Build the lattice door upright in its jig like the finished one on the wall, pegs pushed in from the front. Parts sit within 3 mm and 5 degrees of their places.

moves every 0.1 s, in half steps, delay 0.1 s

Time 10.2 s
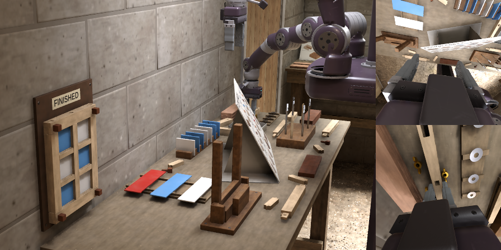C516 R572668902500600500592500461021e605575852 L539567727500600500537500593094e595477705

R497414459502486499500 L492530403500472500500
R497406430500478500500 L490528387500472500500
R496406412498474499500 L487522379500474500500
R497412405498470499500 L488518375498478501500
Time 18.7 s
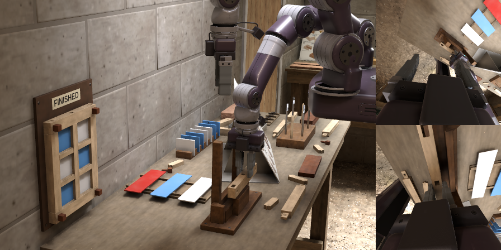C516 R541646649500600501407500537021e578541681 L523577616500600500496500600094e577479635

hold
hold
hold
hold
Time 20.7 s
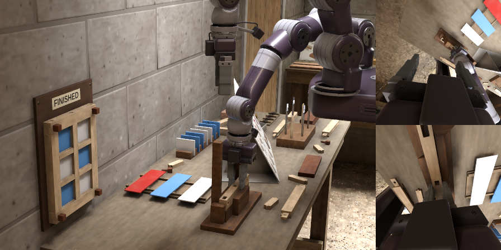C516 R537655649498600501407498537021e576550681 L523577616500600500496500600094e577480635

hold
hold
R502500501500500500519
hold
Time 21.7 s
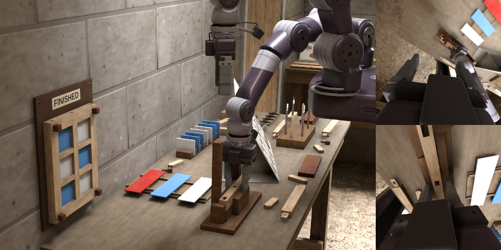C516 R537656649499600501407499537040e576551681 L523577616500600500496500600094e577480635

R503410503
R504386507
R503372512502502499500
R505368517
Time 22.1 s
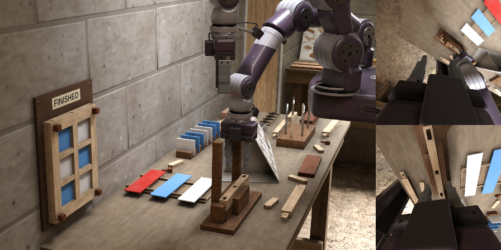C516 R537636649498600500407498537040e578536683 L523577616500600500496500600056e577480635

R511372532502504499500
R518382549500506500500
R530402577500508500500
R540426599502508499500
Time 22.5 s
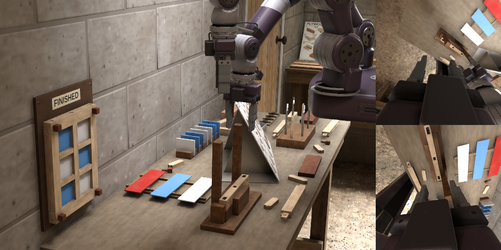C516 R540610657497600500409498541056e584515690 L523577616500600500496500600056e576480635

R548448613502504501500
R551462619501498504500
R552476621502496506500
R552484621504494507500
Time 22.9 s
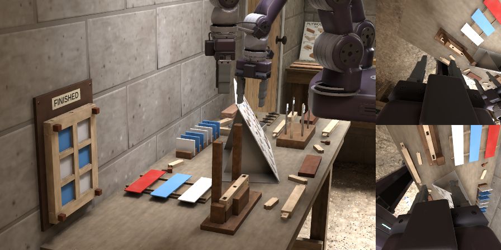C516 R549600681495600500409495542056e594497705 L523577616500600500496500600056e576480634

R552490622507494509500
R552494622507494509500
R553496624507496511500
R552496622509498510500
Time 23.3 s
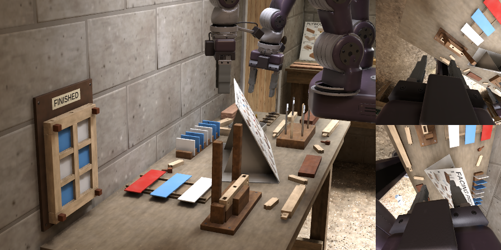C516 R560599707487599502408487538056e605488718 L523577616500600500496500600056e576480634

R552496622511502509500
R553496624513504509500e544482540 Le501500502
R553496624516506506500
R552496622518510503500
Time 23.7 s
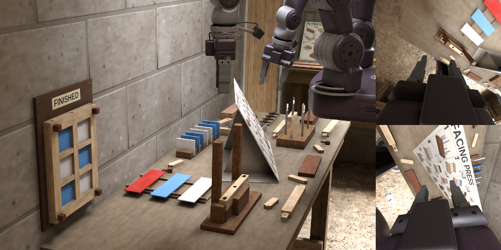C516 R571598733480598509410478538056e616483729 L523577616500600500496500600056e576480634

R552496622519514503500e544502523
R553496624519516503500e532500518
R554498626521518500500e522504519
R554502622522518496500e515512517 Le502500501
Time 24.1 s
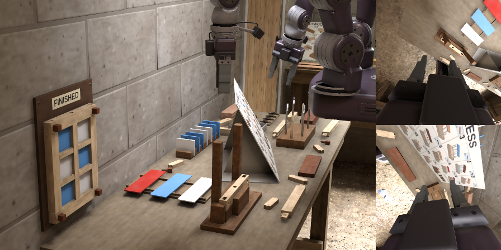C516 R582598759479595523415471543056e624482734 L523577616500600500496500600056e576480634

R555506624523516494500e504516522
R555508624525514491500e496522530 Le500500500
R556514621522512488500e488526541 Le500498500
R557518623521510486500e478526556
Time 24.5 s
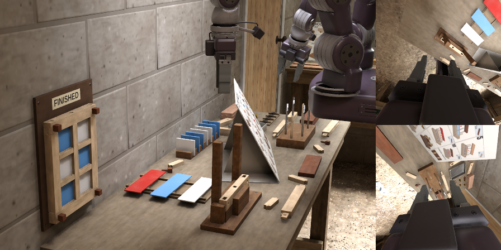C516 R594600785487591539418468547056e625486740 L523577616500600500496500600056e577480634

R555524618520508484500e474530571
R556530619520506482500
R554534620517502481500
R555536616515500479500
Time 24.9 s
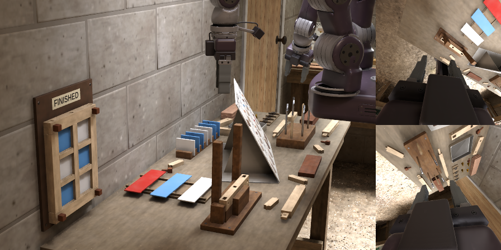C516 R605606810500587550417472548056e621492754 L523577616500600500496500600056e577480634

R554540614513498480500
R554546612511496478500
R553550610511496478500
R553554608509496479500
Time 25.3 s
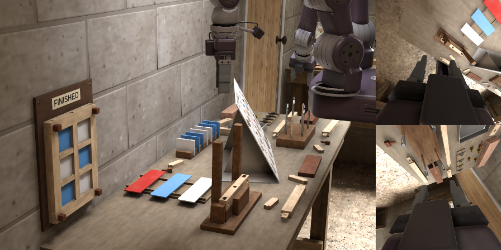C516 R617615834512582556412482544056e620504772 L523577616500600500496500600056e577480634

R550554607507496481500
R550556605507496481500
R550556605505496482500
R548554599504498484500
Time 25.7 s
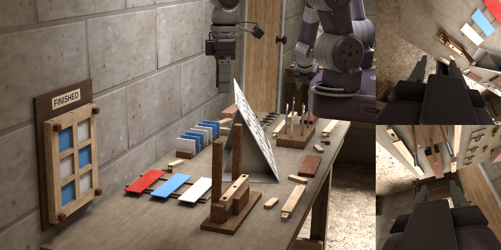C516 R627627857521577560409493541056e622519789 L523577616500600500496500600056e577480634

R543548588503500489500
R534540571504502493500
R519522540
R508506512501500498500
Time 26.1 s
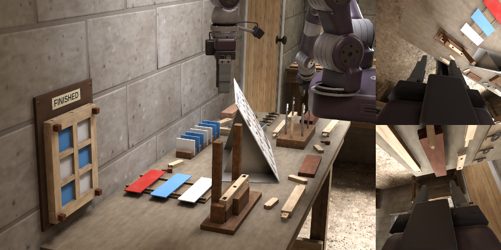C516 R635637874528575560409500542056e625535801 L523577616500600500496500600056e577480634

R502496499
hold
hold
hold
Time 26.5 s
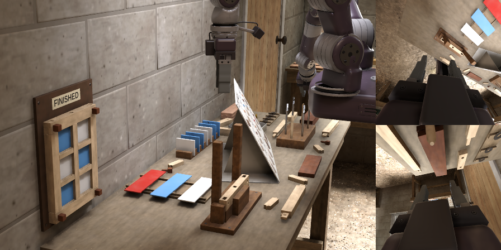C516 R636637874528574561409500542056e626537802 L523577616500600500496500600056e577480634

hold
L501500496
hold
hold
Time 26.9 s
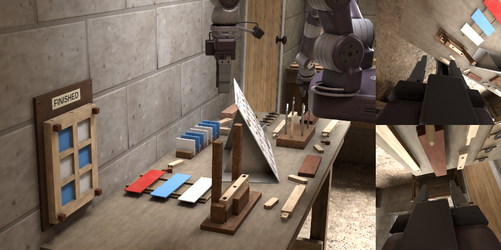C516 R636637875528574561409500542056e626537802 L523577616500600500496500600056e577480634

hold
R501498498
B496500500
B485500500
L505498496 B470500500
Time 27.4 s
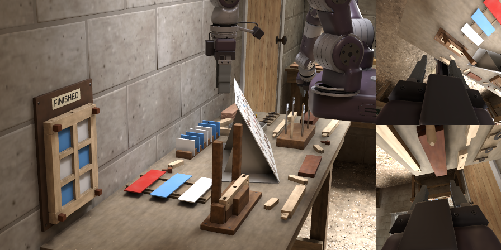C516 R636637874528574561409500542056e626537802 L523577616500600500496500600056e577480634

B456500499
B447500499
B443500499
B447500500
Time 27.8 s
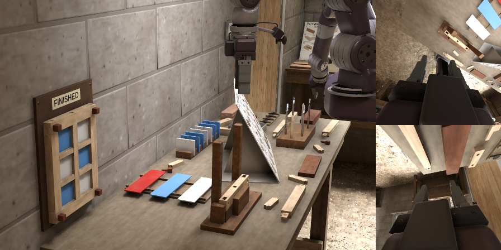C516 R652638870528575560409501542056e643536795 L538576612500600499496501600056e594480628

B456500500
B470500499
B486499499
hold
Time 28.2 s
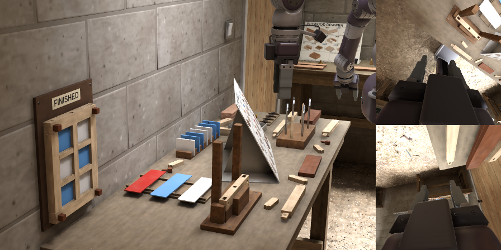C516 R672636860528574561409499542056e660537788 L559576601499600500496500600056e610480621

hold
hold
hold
hold
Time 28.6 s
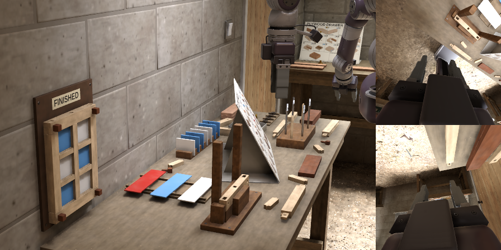C516 R670637862528574560409501542056e660537788 L557577603500600500496500600056e611480621

hold
hold
hold
hold
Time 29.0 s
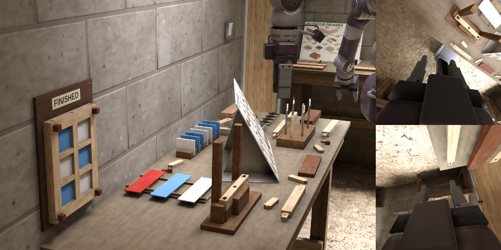C516 R671637861528574560409500542056e661537788 L558577603500600500496500600056e611480621

R501524498 L512526522504494501500
R501550498 L523552547510488499500
R500564500 L529568567514482498500
R498566501 L531576574518474497500
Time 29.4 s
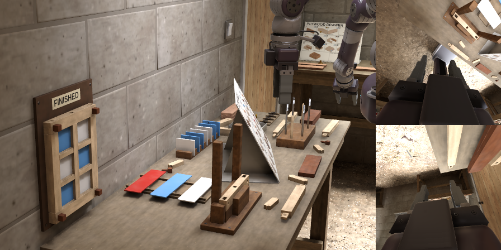C516 R671642861528575560409500542056e660542789 L560582608500600503492497600056e610481622

R498556499 L531578576521466494500
R499540496 L531578576525462491500
R499518498 L531576574526458489500
R501504498 L533576574525456485500
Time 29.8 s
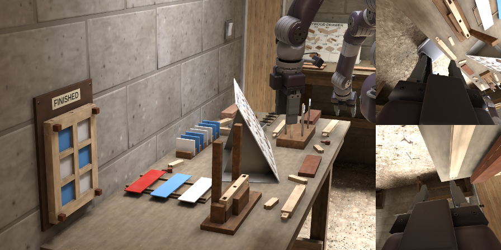C516 R671655861528575560409500542056e660553791 L566599625502598517469484594056e601485622

L533574574526454482500
L530570573526456480500
L530570571523458477500
L532574572522458473500
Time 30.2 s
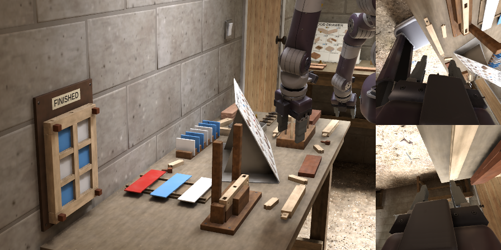C516 R671656861528574561409500542056e660554791 L573615641506593536439476575056e588495622

L533574574521462471500
L533574576521466471500
L533576574519472470500
L532580572517478470500
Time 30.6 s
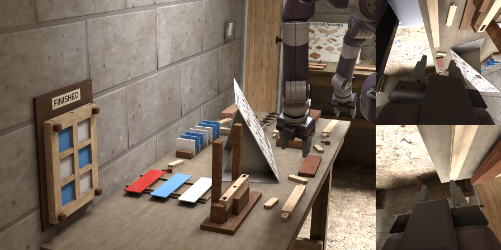C516 R671656861528574560409500542056e660554791 L580631657514585551416483552056e574514627

L530584564513482472500
L525584553508488477500
L517572531506492486500
L507556511505494495500
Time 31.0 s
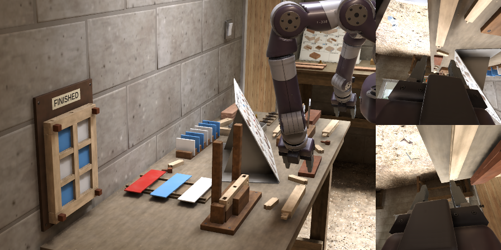C516 R671656861528574560409500542056e660554791 L586650671524576560408498540056e565537636

L502532499502496499500
hold
hold
hold
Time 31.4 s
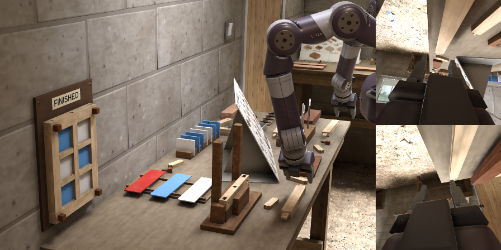C516 R671656861528574561409500542056e660554791 L587657673525574562407500537056e564546637

hold
hold
R499496496 L499498498
hold
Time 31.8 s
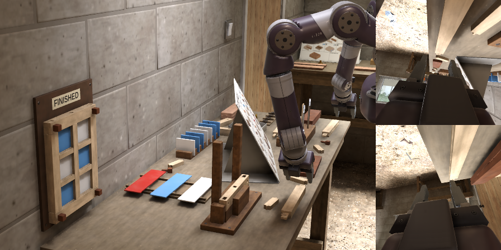C516 R671656861528574560409500542056e660554791 L587657673524574562407500537056e564546637

R501496496 L499498498
hold
R501498498
R498500501 L501504498
R484502519 L497524497
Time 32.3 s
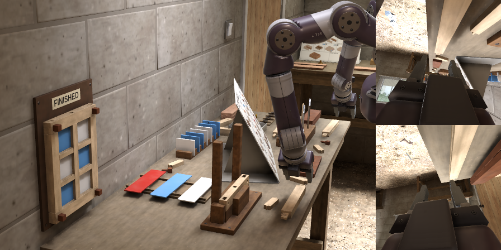C516 R670656861528574560409500542056e660554790 L586657673524574562407500537056e564546637

R471506537 L495542495
R463508546 L496544495
R463510546 L499536496
R474520532 L501530498
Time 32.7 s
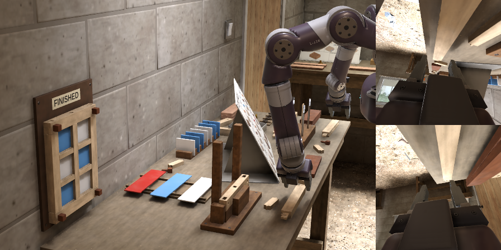C516 R665657868529575560409501542056e657559793 L586665672525574562407500537056e563553637

R486528516 L501528498
R493526506 L501524498
R498520501 L501518498
R501528498 L501510498
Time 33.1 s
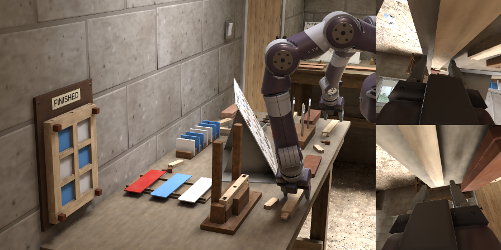C516 R661663873529575560409501542056e655568793 L586671672525574562407500537056e563560637

R501536498
R501530498
R499518498
R499508498
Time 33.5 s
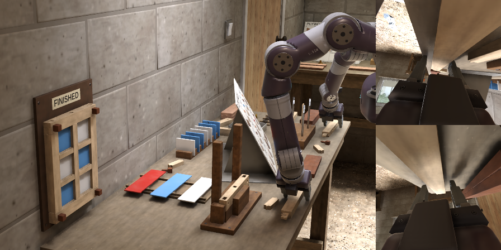C516 R661670873528575560409500542056e655576792 L586672672524574562407499537056e563561636

hold
hold
R501504498
R501502498500498500460 L501504498498500501460
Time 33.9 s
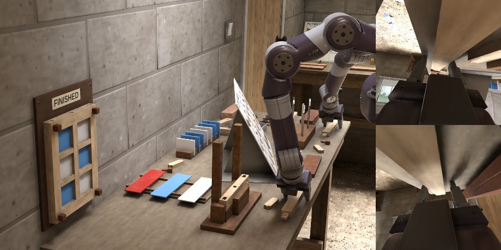C516 R661670873528574561409500542055e655578792 L586672672525574563407499537056e563561637

R501502498500500500460 L501504498498500501460
R501502498499500498460 L499504498498500501460
R501506496499500498490 L500504500498500501490
R501506496500500500490 L500504500500500500490
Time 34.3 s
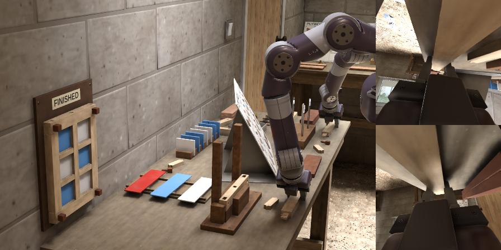C516 R661670873528574561409500542029e655577792 L585672672524574562407500537033e563561637

R501506496500500500490 L500504500500500500490
hold
hold
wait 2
L502504499500500500523
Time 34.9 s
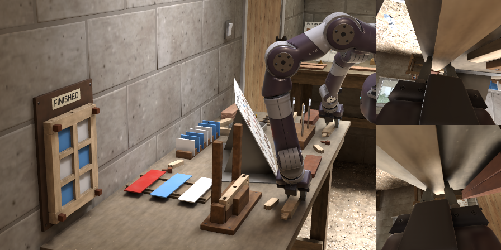C516 R661670873528574561409500542029e655577792 L585672672524574562407499537032e563561637

hold
hold
L510504499
L510490499
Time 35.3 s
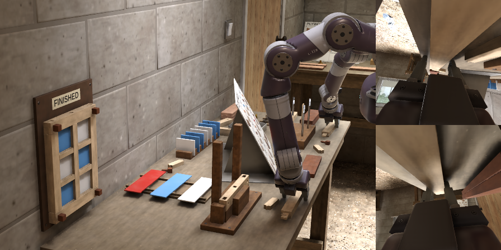C516 R661670873528574561409500542029e655577792 L584672672524574563407499537054e563560636

L510464499e493466504
L502438499
L500432500
L501446502
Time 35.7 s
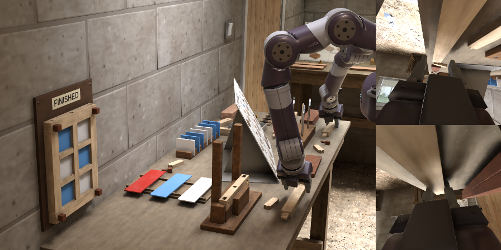C516 R661670873528574561409500542029e655577792 L585663672524575562407499537055e562554637

L502474501
hold
hold
hold
hold
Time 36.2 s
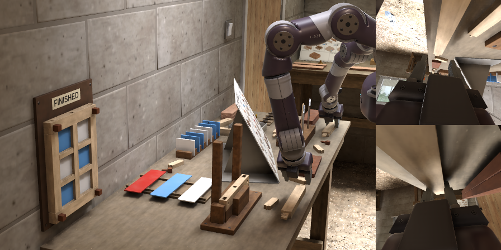C516 R661670873528574561409500542029e655577792 L585658672524574562407500537055e563547637

hold
hold
L502498501
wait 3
R502476491 L499482498
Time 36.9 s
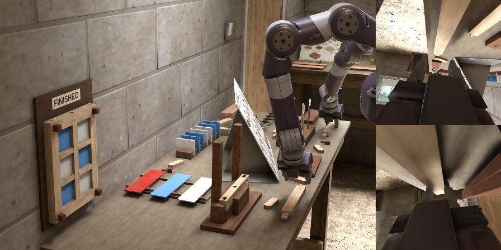C516 R661670873528574561409500542029e655577792 L586658673524574562407500537055e563547637

R500446484498498501500 L499470498
R489418460 L501488498
R481412424501498504500 L503514497
R473416402505504511500 L501518496
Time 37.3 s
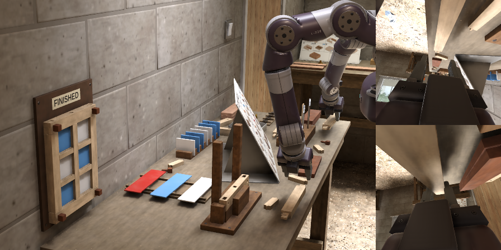C516 R659659868527574562409499541029e654564792 L586656673524575562407500537055e563544637

R471428394505512517500
R471438394506518521500 L501500498500500500500
R471444394509522525500
R471446396510522528500
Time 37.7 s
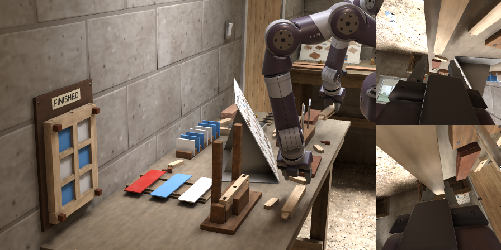C516 R652644846522574564414484548029e650541782 L586657673525574562407500537055e563546637

R471446396509522531500
R468446393509524533500
R467448395510524535500
R464452398508522537500
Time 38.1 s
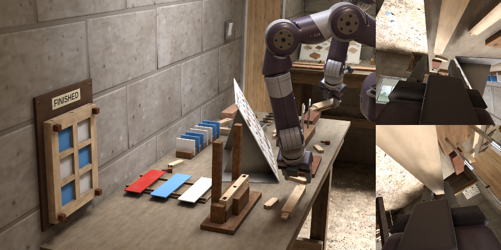C516 R645633824516573567429462559029e647528767 L586657673525574562407500537055e563546637

R459456395507520540500
R457460398505518540500
R453464397502516543500
R447468398500512544500
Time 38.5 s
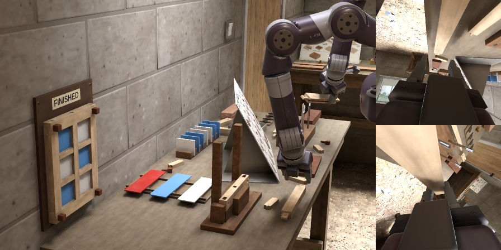C516 R635624802504572569452441564029e646518749 L586657672525574562407500537055e563546637

R443472398498510544500
R439476399494508545500
R437480399490504546500
R435484400487502545500
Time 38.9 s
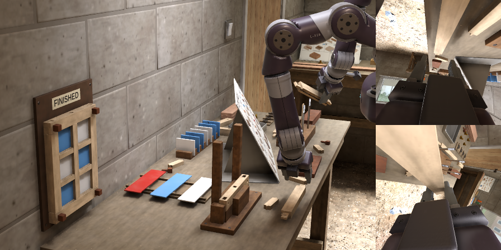C516 R622619781485571568478430568029e647512733 L586657672525574562407500537055e563546637

R433484400483502544500
R430484397479500543500
R430484397476500542500
R433484398475502538500
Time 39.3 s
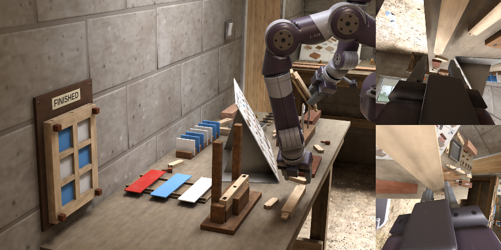C516 R607616759463571560500435576029e644508723 L585657672525574562407500537055e563546637

R432482396473502537500
R433482394470504535500
R433484392469506531500
R433484394468506527500
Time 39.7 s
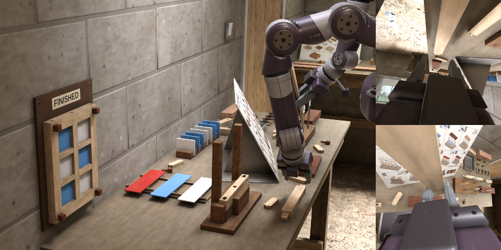C516 R592612737447569548517453587029e644507714 L586657672525574562407500537055e563546637

R433482394468508526500
R433482392467508524500
R435482391468508521500
R435480393470508519500
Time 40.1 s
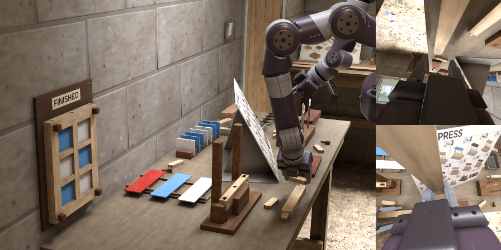C516 R578609715437569537529477593029e643508706 L585657672525574562407500537055e563546637

R439476399473508516500
R444472410478506512500
R457472427484504509500
R476480459489502505500
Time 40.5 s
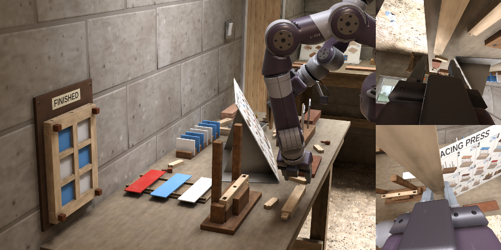C516 R565604695432568529536496593029e639510699 L585657672525574562407500537055e563546637

R494490485 L502498501
hold
hold
hold
